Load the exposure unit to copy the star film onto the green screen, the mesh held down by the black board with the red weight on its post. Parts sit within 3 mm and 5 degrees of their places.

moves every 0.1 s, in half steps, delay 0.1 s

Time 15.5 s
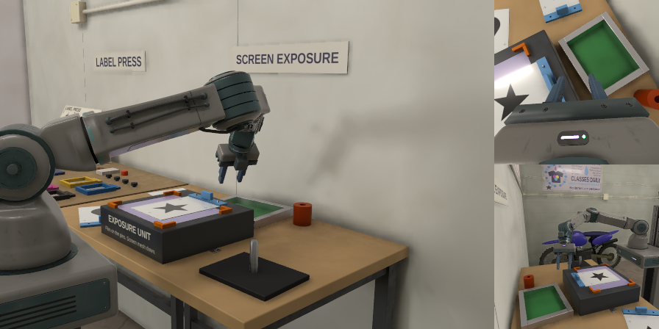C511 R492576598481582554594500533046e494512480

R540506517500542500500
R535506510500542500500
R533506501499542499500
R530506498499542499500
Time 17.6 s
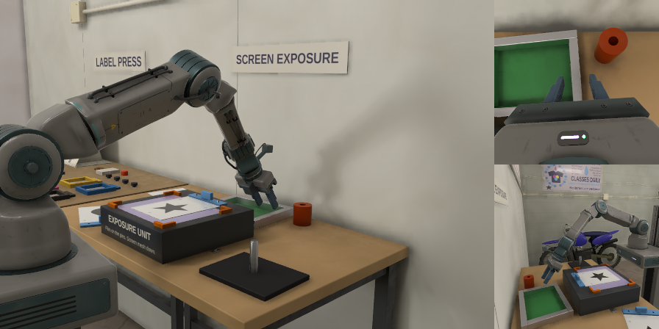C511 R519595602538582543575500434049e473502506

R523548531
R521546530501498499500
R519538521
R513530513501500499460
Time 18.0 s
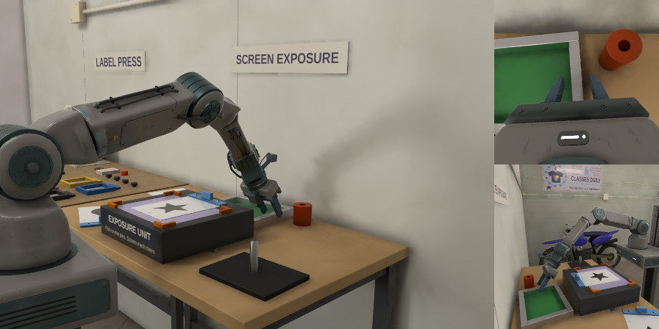C511 R524604608538582544576499435049e474513509

R506516506501500499460
R500508503500500500460
R500502500500500500479
hold
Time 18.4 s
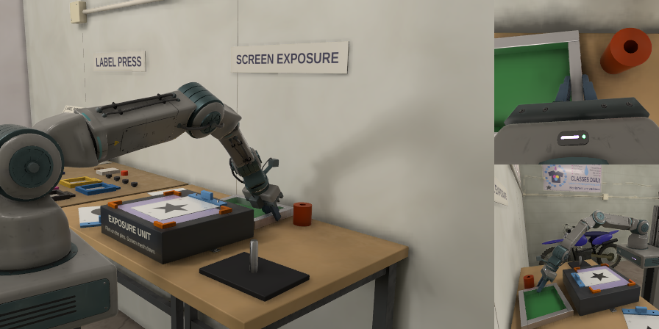C511 R525607609538581544576499435021e474519511

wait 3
R500472500
R500440500
R499402501
R496386499
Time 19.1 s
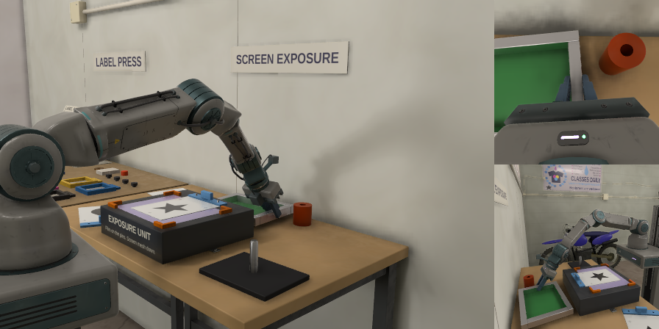C511 R525602609539581543576498435022e474515510

R493382499503502503500
R487386499501502504500
R472396492500504506500e483430480
R455410481500506506500e476420476
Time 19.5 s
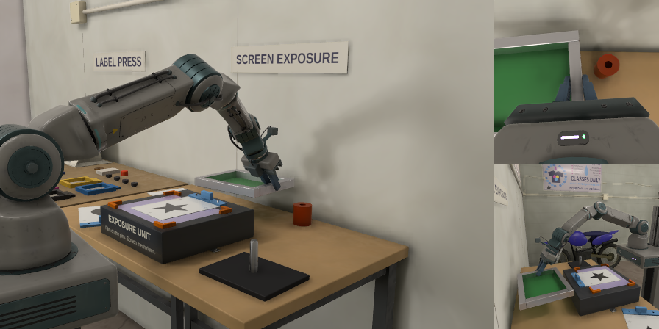C511 R523580609539582543576498435022e473503506

R435436458500508506500
R427462434500508506500
R426480416500506506500
R427484411500504506500
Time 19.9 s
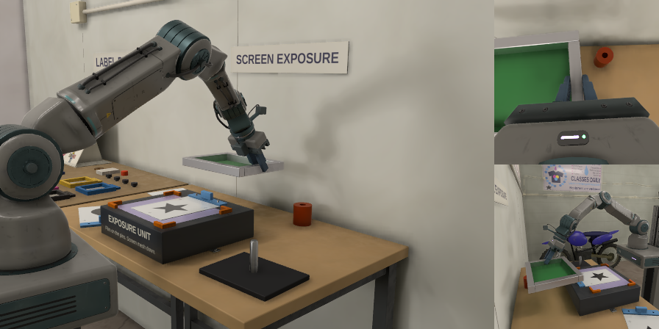C511 R512567602539583540572500431022e467485500

R429488410500502506500
R430490411500502506500
R431492407501504504500
R430494409501504504500
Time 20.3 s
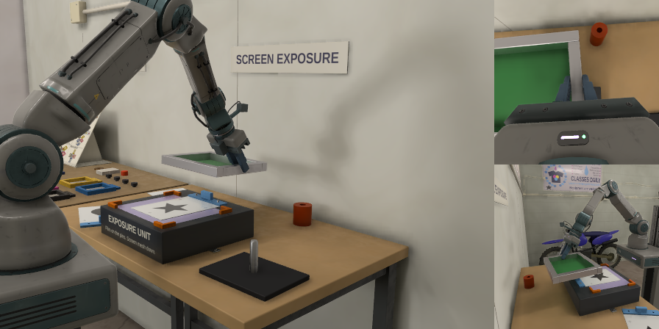C511 R498565584538584539571501430022e459468489

R430500409
R430506411499502504500
R431518413499504504500
R433532417500504506500
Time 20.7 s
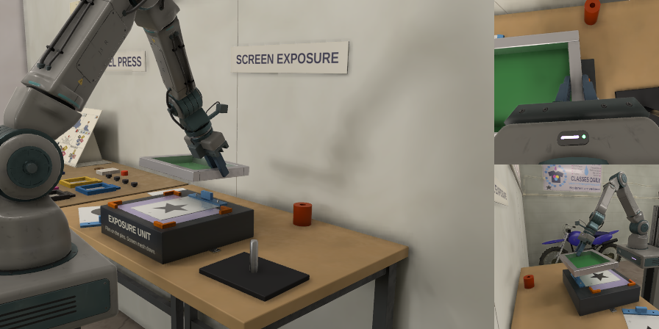C511 R484565566537584539570502428022e447456481

R441552431
R454562447501502504500
R466560463
R479544476
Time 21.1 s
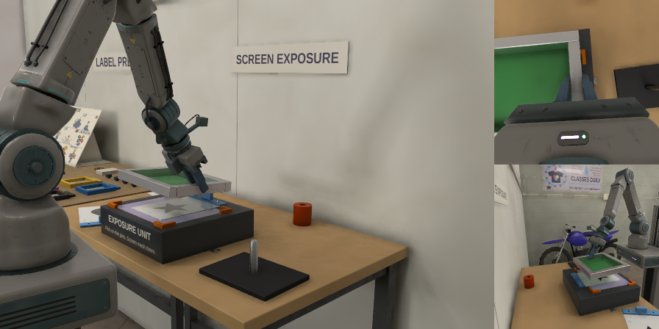C511 R473573552537585538568503427022e438452481

R489522489
hold
hold
hold
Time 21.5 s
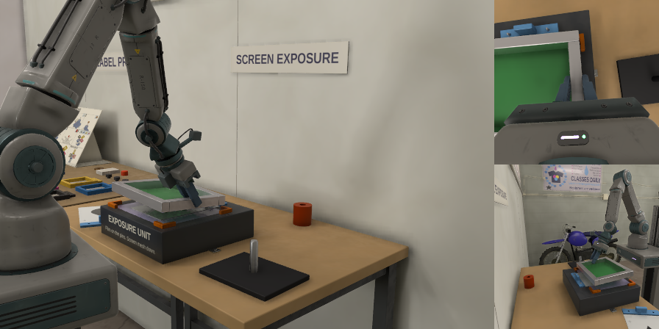C511 R470580549536585537568503427022e441455483

R500496500503500503500
R500496500
hold
hold
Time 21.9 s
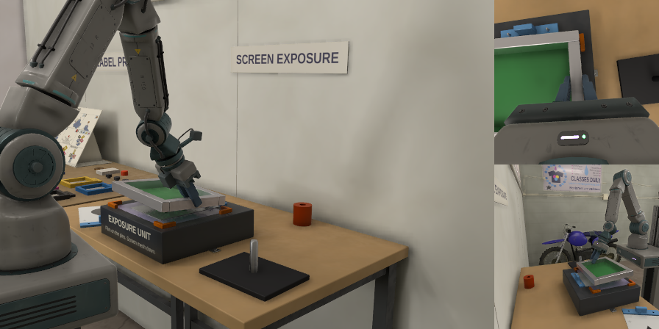C511 R470580549536586537568503427022e441455483

R499496501503500503500
hold
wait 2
R500502503504500501500
R501510504506500503500
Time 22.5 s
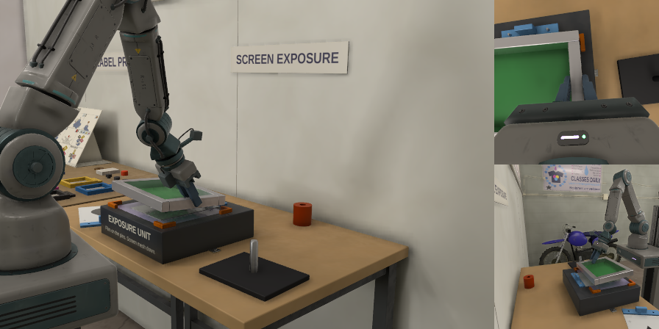C511 R470580549536586538568504427022e441454482

R503518503
R503520500
R501514499
R504506496500500500500
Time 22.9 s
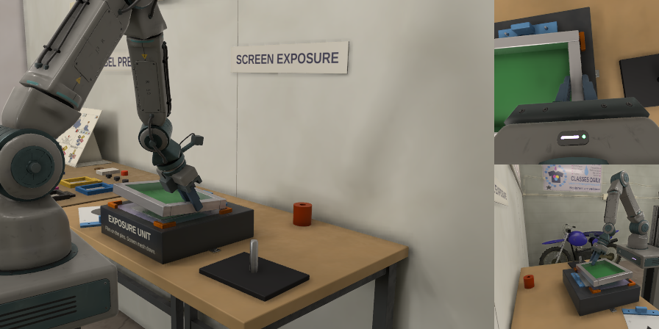C511 R470583550535585539568505427022e445457484

R506500497497500497500
R501498501496500496500
R501498504
R503500506503502497500
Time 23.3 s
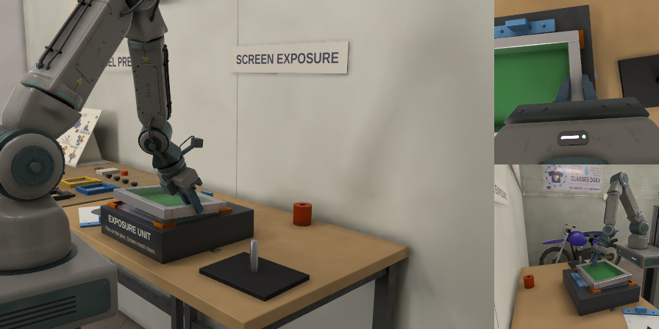C511 R471585549537585537568502427022e445458486

R501504504507502496500
R500508503511502494500
R499508501510502496500
R500506500507500499500
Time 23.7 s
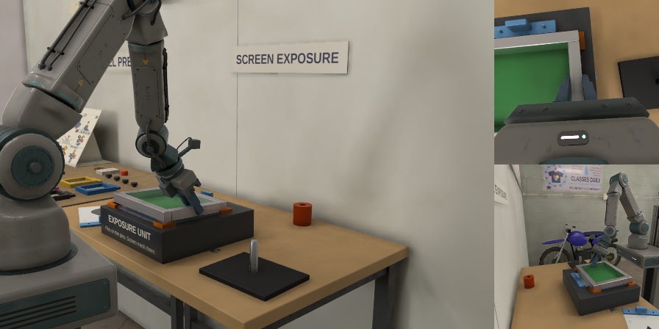C511 R471586550540583538568501427022e447459487

hold
hold
hold
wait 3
R500500500500500500516
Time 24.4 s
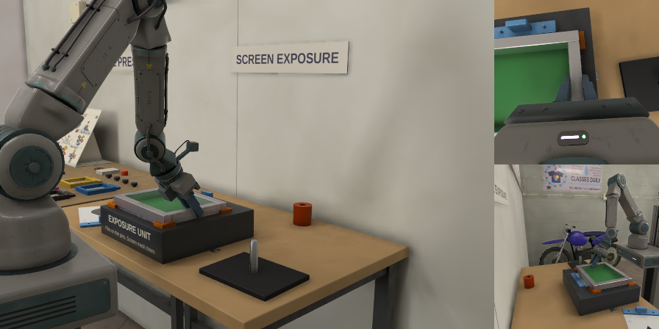C511 R471587550542581540568501427022e449460487

hold
hold
hold
R499502499500500500500
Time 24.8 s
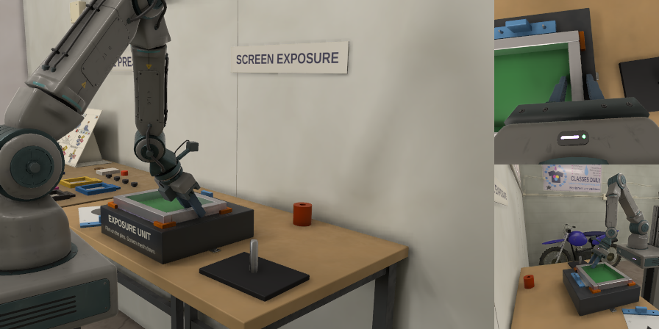C511 R471587550542581540568501427038e449460487

hold
hold
hold
R490470490
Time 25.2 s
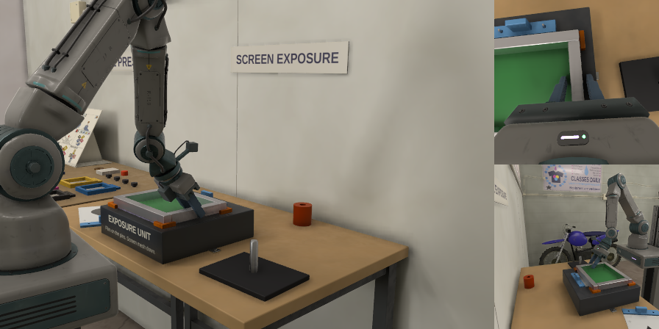C511 R471587550542581540568501427038e449461487

R484444476500500500503
R498438448
R525460423500498500500
R553488409
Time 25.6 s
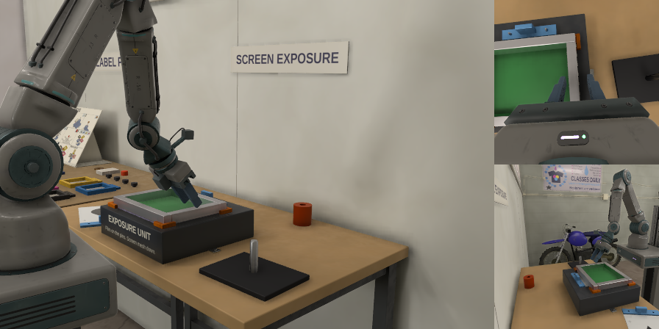C511 R470578543542581540568501427041e442454480

R563506405499498501505
R566514405
R569516405499498501503
R570518406500498500500
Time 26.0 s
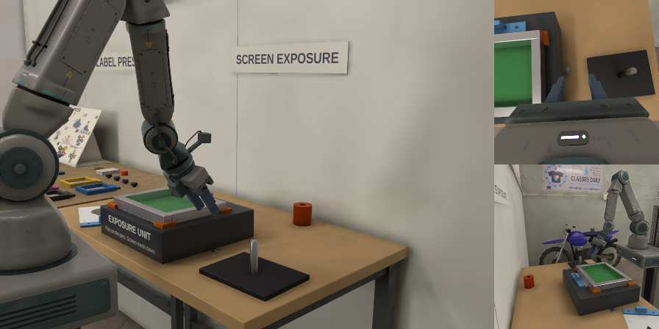C511 R482579524541582540569501428049e447451467

R571518408500498500500
R569520413500498500500
R563520422
R550520440
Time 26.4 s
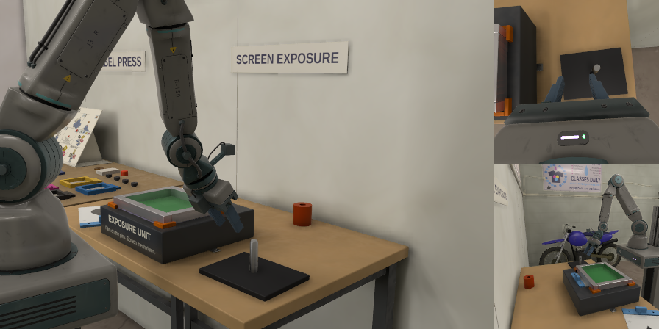C511 R496582506540582541570501429049e458453452

R536516460499498499500e525514469
R520512483e515510490
R510506496e507504501
hold
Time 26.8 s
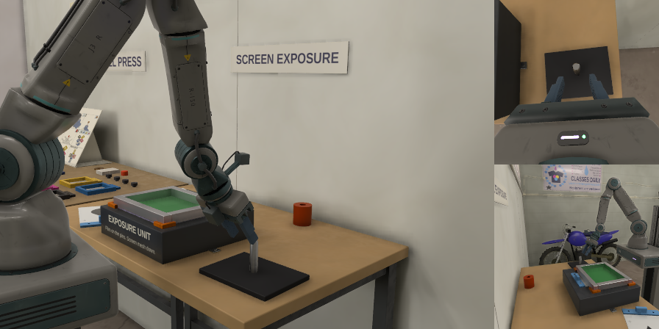C511 R502586499540582541571500430049e464456444

R500500500
hold
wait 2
R511524511
R524550524
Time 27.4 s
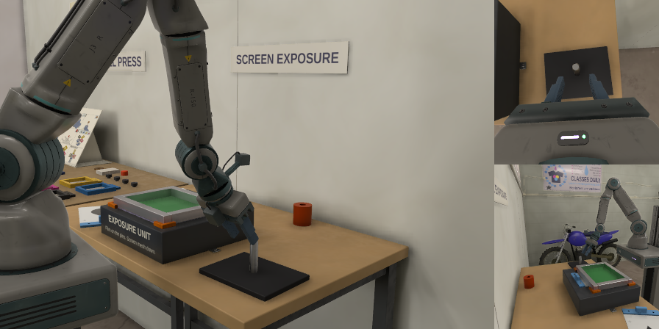C511 R503586499541582540571500430049e464457445

R531572534500500500500
R531572534500500497500
R523560525
R517542517501500499460
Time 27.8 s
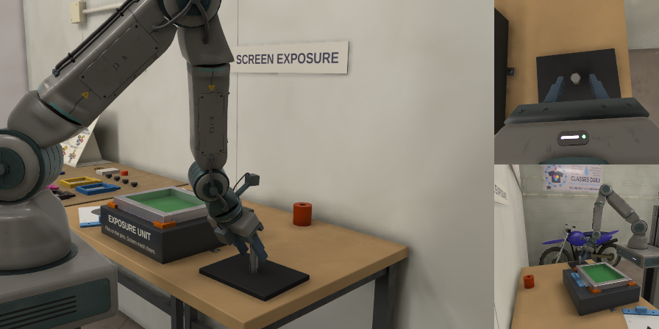C511 R508599505541582541571499430049e477468450

R510524507500500500460
R503510503500500500460
R500502503500500500481
hold
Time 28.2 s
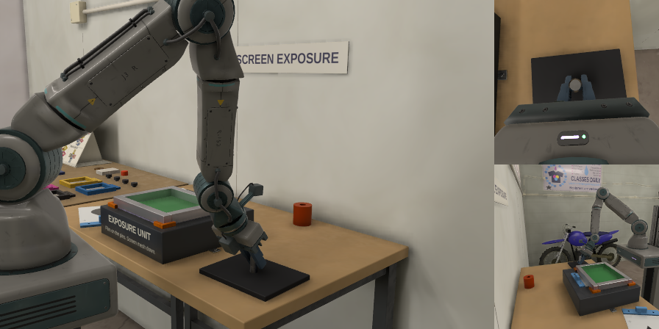C511 R510604507541582541571499430017e482473452

hold
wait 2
R494470506
R487434513
R479402524e410416512
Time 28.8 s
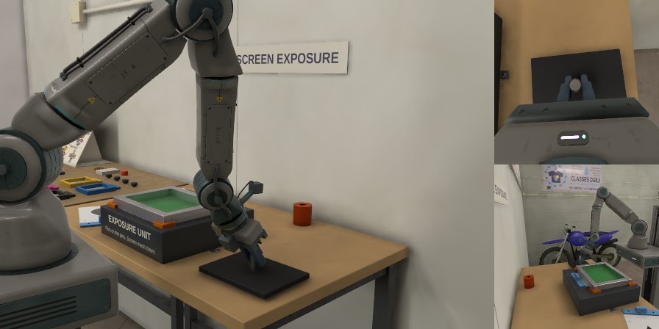C511 R510600507541582541571499430017e481472452

R469390531
R462392544500502500500
R452402554
R441420566
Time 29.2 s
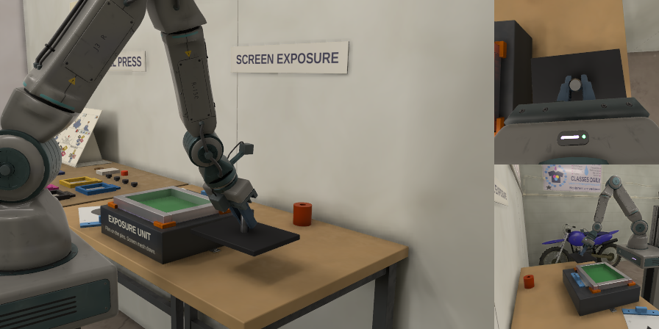C511 R503580514541582540570500429017e461456455

R434434575
R428450581501502499500e410476552
R424462585e425486550
R421476588500502500500e438496551
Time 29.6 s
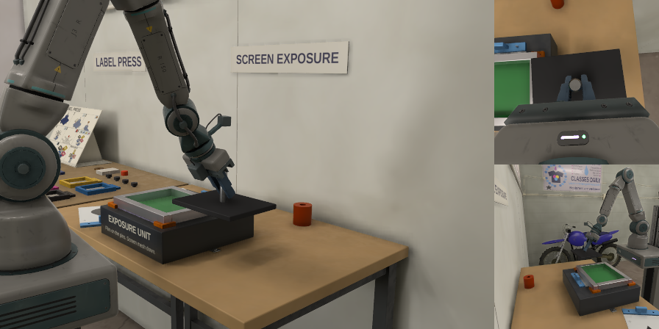C511 R490568530542581541570500428017e440447464

R420486590500502500500e447502551
R417490590e457508550
R417494590500502500500e469512548
R419498588
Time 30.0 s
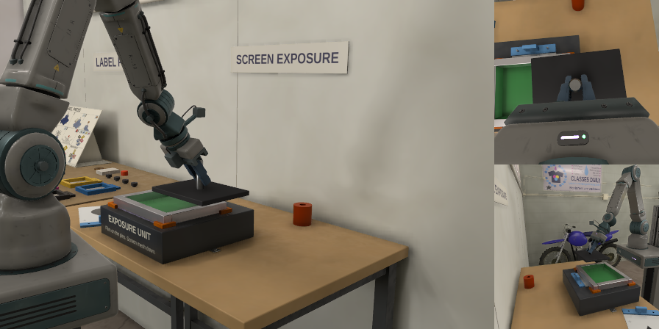C511 R474565548543581540569500428017e429447474

R421506588501502501500
R424518583501502501500
R433530574
R450534554500502500500
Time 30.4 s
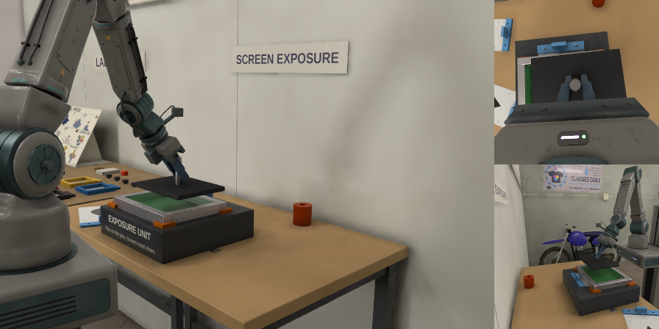C511 R459567565543581539568500426017e426451485

R466528537
R485516516
R496508504
hold
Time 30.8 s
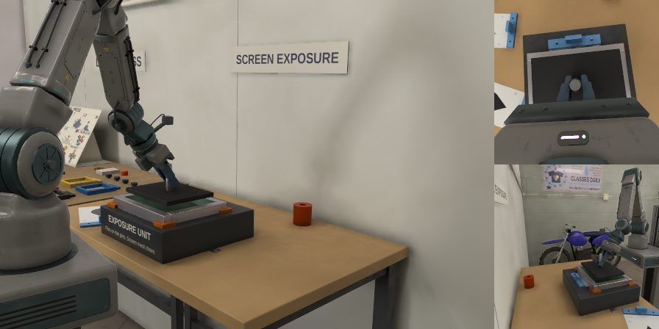C511 R453573572543581539567500426017e425456494

hold
hold
R499504499
R499510499501502501500
R497514500
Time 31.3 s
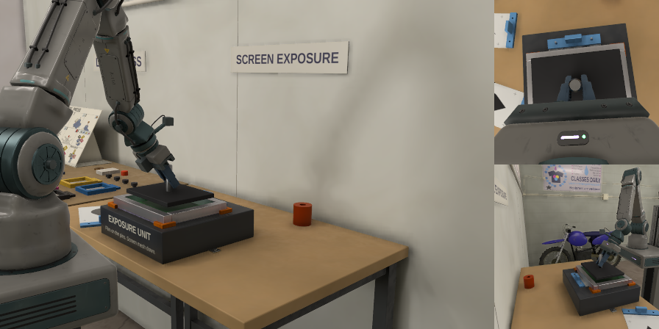C511 R453574572543581539567500426017e426457495

R500514500
R499518499
R499524499
R499526499
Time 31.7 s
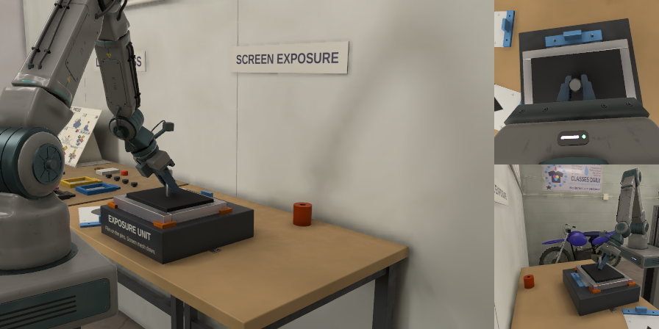C511 R453577572543581539567501425017e426458497

R500524497
R500516497
R500508497
hold
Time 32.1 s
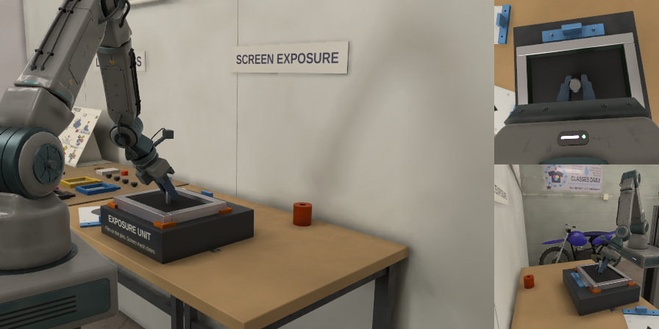C511 R452582572543581539567501425017e427461500

R500500500
hold
R500500500
hold
R500502500500500500525
hold
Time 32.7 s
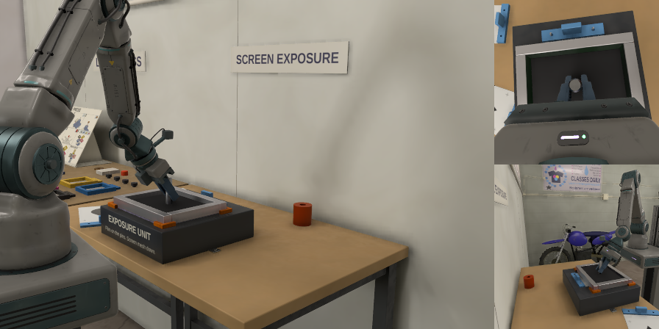C511 R452582572543581539567500425017e426461500

hold
hold
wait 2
R490472490
R480440480
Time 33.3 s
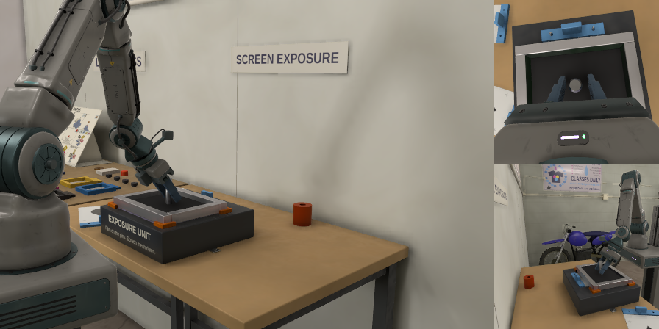C511 R452582572543581539567500425042e427461501

R474410472
R484408473500498500507
R528436494501498499500
R576472516501496499506
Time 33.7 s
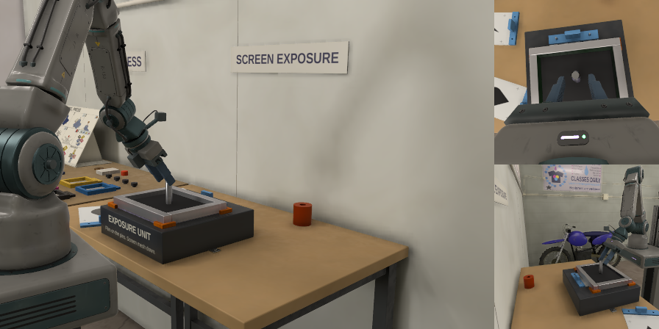C511 R448568567543581539567500426049e423452488

R609498532501496499500
R615504534500496500507
R612504532501496499500
R611504533501494499506
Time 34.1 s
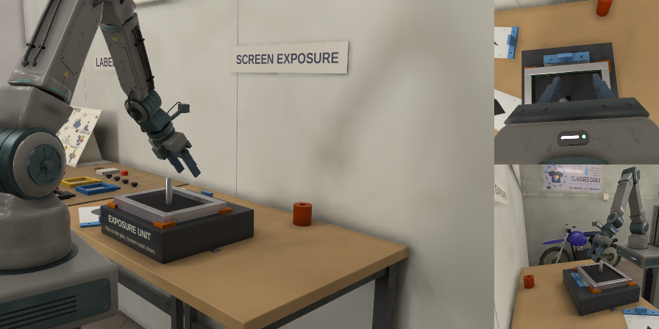C511 R466564572543581541569500427062e430454488

R612506534503494497500
R613504533504494499506
R612506534
R612508534501496499505
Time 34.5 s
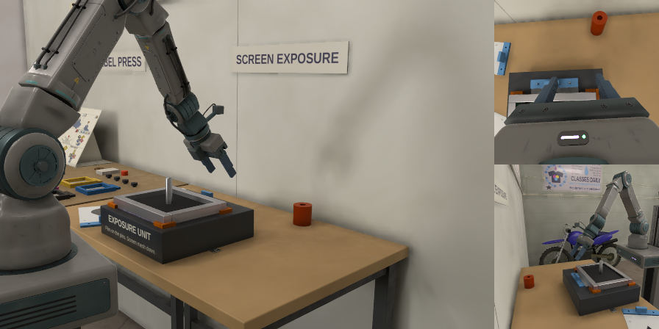C511 R489565578542580543571500430074e442460491

R611514536501496499500
R609518534503494497505
R608526536
R604534537501496499500
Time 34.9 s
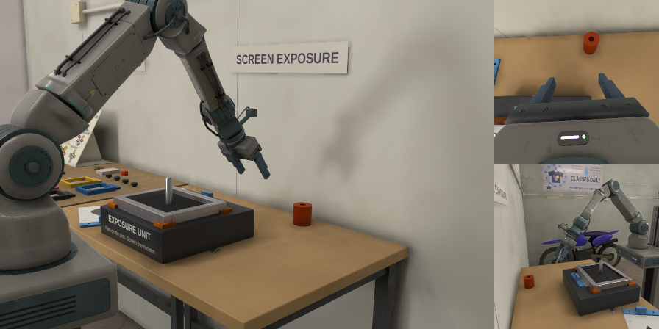C511 R511568585542579545573500432084e459471492

R595550537501496499500
R588564536
R572572535503496497500
R561574532
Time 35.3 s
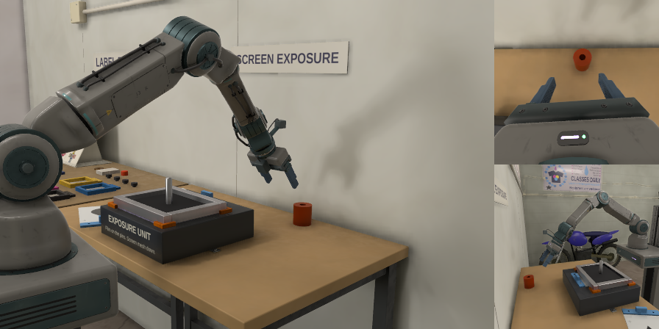C511 R531577592541579546575500434084e475489495

R543560525
R530542518
R516520513501498499500
R504510507
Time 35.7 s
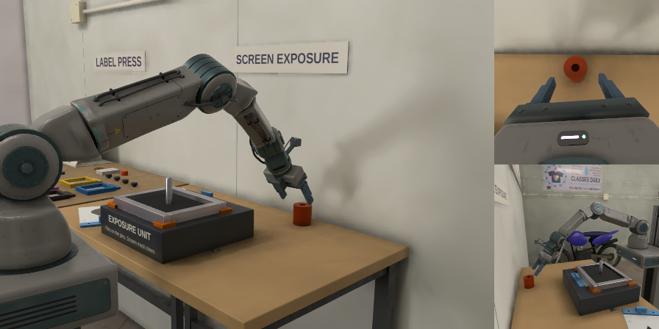C511 R541589596541578547576500435084e481505498

hold
hold
hold
R509522514
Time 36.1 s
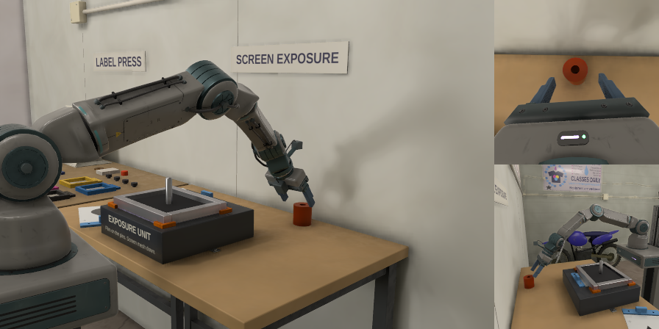C511 R542591597541578548576500435084e482507499

R520544528
R527566538
R527564538
R521554527
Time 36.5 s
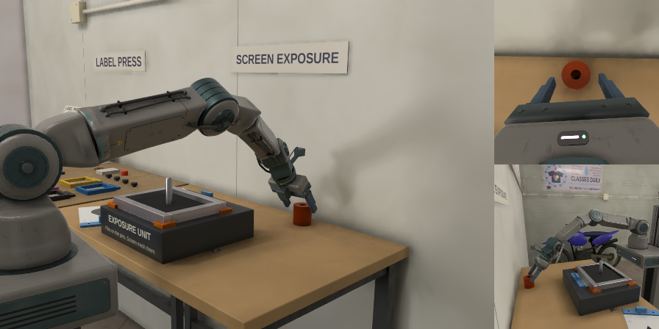C511 R545598602541578548576500435084e482519502

R514540517501500499460
R509520508501500499460
R503508503500500500460
R501506501500500500490
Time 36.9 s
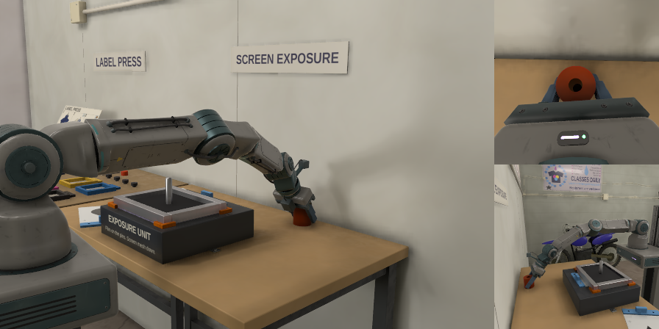C511 R548606606541578548576500435055e480533507

R500506500500500500490
R500506500500500500490
hold
hold
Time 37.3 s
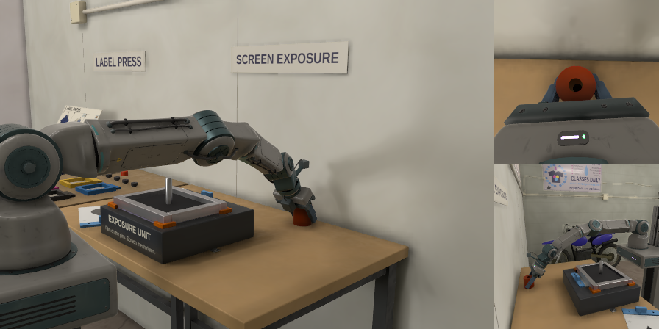C511 R548606606541577548576500435056e480533507

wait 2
R477482495
R455458486500498500500
R429428478
R422402468500498500500e476346479
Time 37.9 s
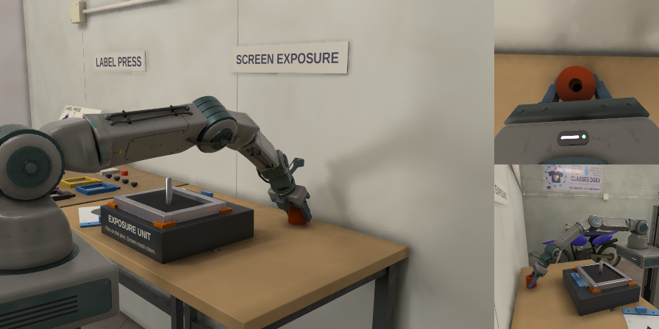C511 R543603605541578548577500436056e481525505

R413402465500496500500e460348481
R411410465500496500500e449362481
R406418464500496500500e440376483
R406420464
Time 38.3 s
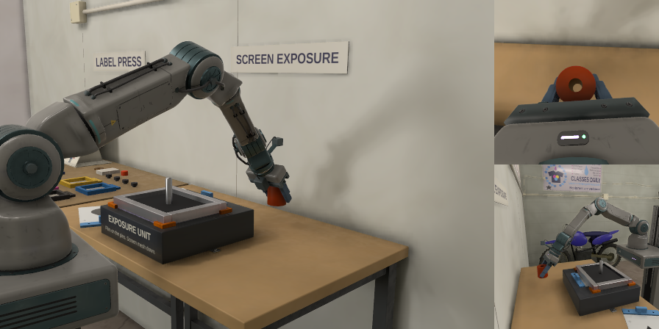C511 R525587598539578549578500438056e474497502

R404422464500496500500
R402424465
R401428464500496500500
R399430463501496499500
